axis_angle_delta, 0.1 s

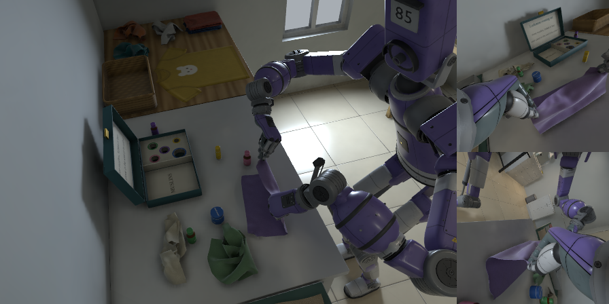R 469 -120 120, 45 29 -84, -41 91 9, 0, tips 13 41 124, 17 52 126, 6 45 63, -10 43 56. L 485 104 126, -17 -27 -95, -97 23 11, 0, tips 13 -41 126, 17 -51 126, 6 -45 63, -10 -43 55. Base. Camera 745 625 971, -14 -68 -72, -97 26 -5

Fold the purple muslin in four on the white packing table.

right position: 0.6 -0.2 -0.9; rotation: -0.73 0.37 0.58 1.7; gripper: 0.1; thumb: 0.3 0.9 -0.3; index: 0.2 -1.0 -0.4; middle: 0.0 0.0 0.1; ring: 0.0 -0.1 0.0
left position: 1.4 -0.3 -0.6; rotation: 0.92 0.30 -0.24 2.1; gripper: 0.0; thumb: 0.3 -1.9 -0.7; index: 0.3 1.8 -0.8; middle: 0.0 0.0 0.0; ring: 0.0 0.0 0.0
base: 0.0 0.0 0.0
